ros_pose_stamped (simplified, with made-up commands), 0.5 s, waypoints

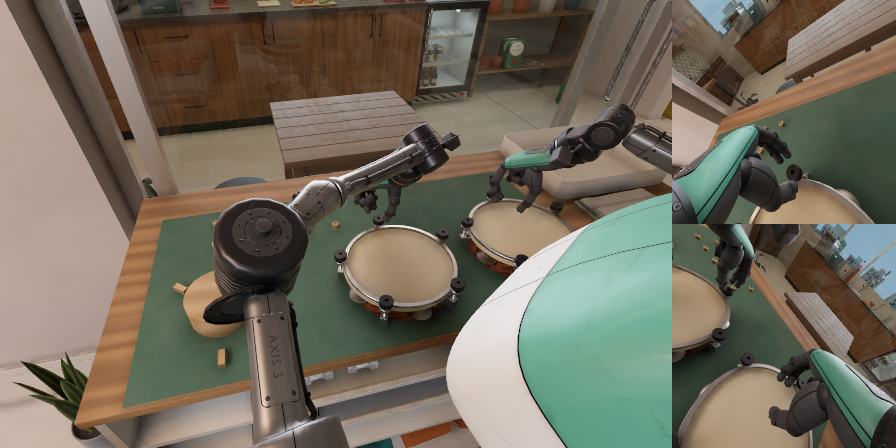R 629 -269 122, -1 -1 -100, 90 43 -1, 36, tips 15 21 124, 24 73 126, 7 72 125, -10 40 66, -22 39 60. L 687 -1 99, 0 -1 -100, -89 -45 0, 31, tips 15 -24 124, 24 -70 125, 6 -70 125, -10 -40 65, -21 -39 60. Base. Camera 112 214 569, 75 -16 -64, -22 -98 -1
right_pose: {position: {x: 0.6292, y: -0.2689, z: 0.1223}, orientation: {x: -0.533, y: -0.846, z: 0.004, w: 0.002}}
right_gripper: {position: 0.0361}
right_thumb: {thumb_x: 0.0151, thumb_y: 0.0213, thumb_z: 0.1242}
right_index: {index_x: 0.0237, index_y: 0.0726, index_z: 0.1258}
right_middle: {middle_x: 0.0066, middle_y: 0.0723, middle_z: 0.1254}
right_ring: {ring_x: -0.0100, ring_y: 0.0401, ring_z: 0.0660}
right_little: {little_x: -0.0217, little_y: 0.0391, little_z: 0.0597}
left_pose: {position: {x: 0.6868, y: -0.0008, z: 0.0986}, orientation: {x: 0.851, y: -0.525, z: 0.002, w: 0.002}}
left_gripper: {position: 0.0313}
left_thumb: {thumb_x: 0.0145, thumb_y: -0.0240, thumb_z: 0.1237}
left_index: {index_x: 0.0237, index_y: -0.0704, index_z: 0.1253}
left_middle: {middle_x: 0.0061, middle_y: -0.0702, middle_z: 0.1249}
left_ring: {ring_x: -0.0096, ring_y: -0.0401, ring_z: 0.0655}
left_little: {little_x: -0.0213, little_y: -0.0391, little_z: 0.0595}
base: {forward: 0.0000, left: 0.0000, turn_left: 0.000}

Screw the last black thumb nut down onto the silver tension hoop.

right_pose: {position: {x: 0.6295, y: -0.2689, z: 0.1220}, orientation: {x: -0.533, y: -0.846, z: 0.004, w: 0.002}}
right_thumb: {thumb_x: 0.0153, thumb_y: 0.0208, thumb_z: 0.1249}
right_middle: {middle_x: 0.0066, middle_y: 0.0723, middle_z: 0.1253}
right_ring: {ring_x: -0.0101, ring_y: 0.0403, ring_z: 0.0653}
right_little: {little_x: -0.0215, little_y: 0.0392, little_z: 0.0598}
left_pose: {position: {x: 0.6845, y: -0.0017, z: 0.0976}, orientation: {x: 0.890, y: -0.455, z: -0.002, w: 0.002}}
left_gripper: {position: 0.0315}
left_thumb: {thumb_x: 0.0145, thumb_y: -0.0238, thumb_z: 0.1238}
left_index: {index_x: 0.0236, index_y: -0.0703, index_z: 0.1253}
left_middle: {middle_x: 0.0060, middle_y: -0.0702, middle_z: 0.1249}
left_ring: {ring_x: -0.0096, ring_y: -0.0401, ring_z: 0.0665}
left_little: {little_x: -0.0216, little_y: -0.0392, little_z: 0.0599}
base: {forward: -0.0001, left: -0.0001, turn_left: 0.000}
